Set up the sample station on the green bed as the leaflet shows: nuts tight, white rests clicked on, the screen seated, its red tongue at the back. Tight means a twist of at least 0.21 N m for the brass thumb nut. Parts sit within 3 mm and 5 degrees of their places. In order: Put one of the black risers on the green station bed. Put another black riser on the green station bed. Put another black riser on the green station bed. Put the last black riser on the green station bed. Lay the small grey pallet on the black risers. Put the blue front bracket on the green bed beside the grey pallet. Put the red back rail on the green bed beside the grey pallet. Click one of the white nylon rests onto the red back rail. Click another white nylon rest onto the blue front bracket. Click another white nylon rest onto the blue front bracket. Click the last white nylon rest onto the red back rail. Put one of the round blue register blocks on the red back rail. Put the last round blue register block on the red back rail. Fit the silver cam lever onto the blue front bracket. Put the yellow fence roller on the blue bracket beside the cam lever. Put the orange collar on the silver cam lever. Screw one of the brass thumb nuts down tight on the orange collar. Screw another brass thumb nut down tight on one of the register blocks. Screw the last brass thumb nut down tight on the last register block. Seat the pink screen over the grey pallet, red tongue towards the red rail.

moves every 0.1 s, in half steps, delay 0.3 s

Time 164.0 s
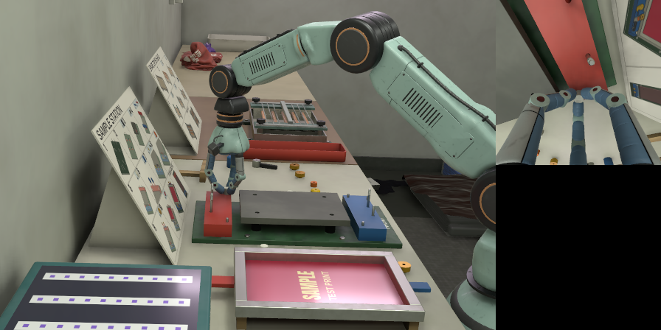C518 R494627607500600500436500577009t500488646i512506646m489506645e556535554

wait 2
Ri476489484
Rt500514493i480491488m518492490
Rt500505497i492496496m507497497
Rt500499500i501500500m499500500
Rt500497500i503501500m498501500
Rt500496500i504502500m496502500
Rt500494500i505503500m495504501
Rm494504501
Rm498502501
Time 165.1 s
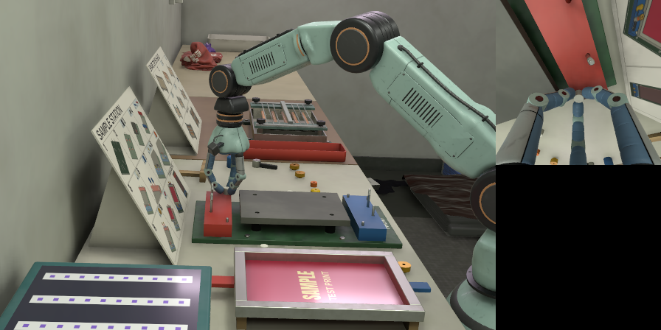C518 R494626607500600500436500577013t500486646i513507647m487507645e556535554

Ri501501500
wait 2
R505478506
R515458512500502500500
R541458528500506500500
R563468543500510500500
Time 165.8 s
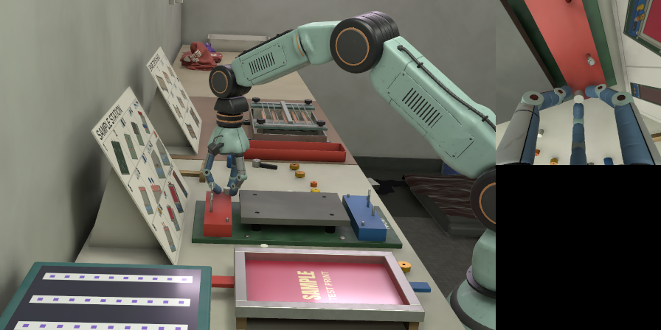C518 R494627607500600500436500577025t500480646i518510647m483510647e556535554

R574480552500512500500
R578492554500512498500
R578502554500512498500
R578508556500512500500
R578516554502514500500
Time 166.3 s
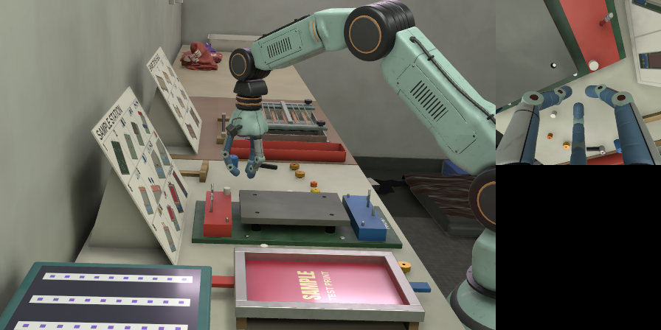C518 R506618616499600500441500581025t500480646i518510647m483510647e563529556

R574526550502512498500
R557536540500508498500
R539542528500506500500
R522538514
R506526503
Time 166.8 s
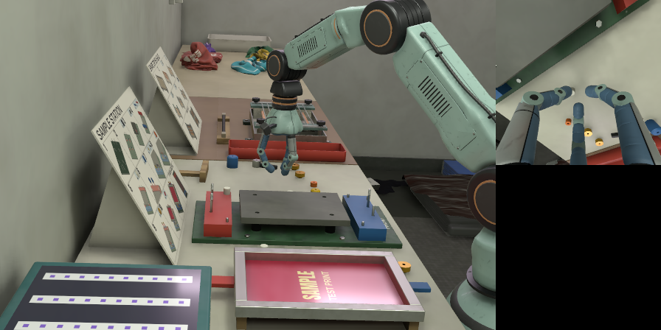C518 R527621630500600500451500587025t500480646i518510647m483510647e571527562

R500514500
hold
hold
hold
hold
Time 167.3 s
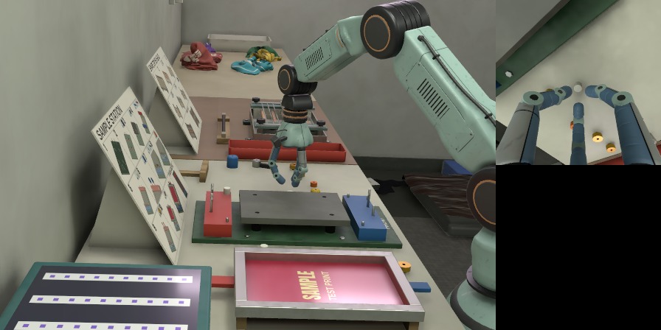C518 R533629634500600500453500588025t500480646i518510647m483510647e572529566

R502516500
R502530500
R500530500
R500524500t500504500i496498500m504497500
R500518500
R500512498t500504500i496498500m504497500
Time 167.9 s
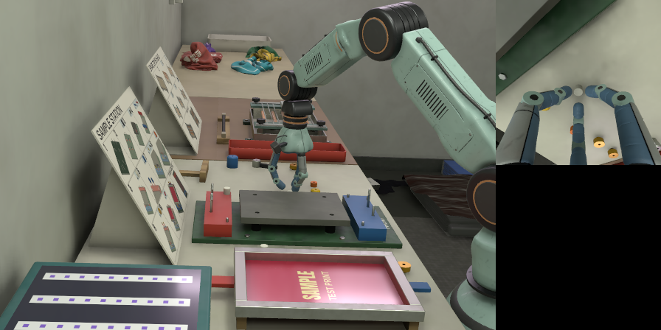C518 R533633634500600500453500588025t500480646i518510647m483510647e571531567

Rt500504500i496497500m504497500
R500500500t500504500i496497500m504498500
Rt500504500i496497500m505498500
Rt500503498i495497497m505497497
Rt500510494i486492491m514492491
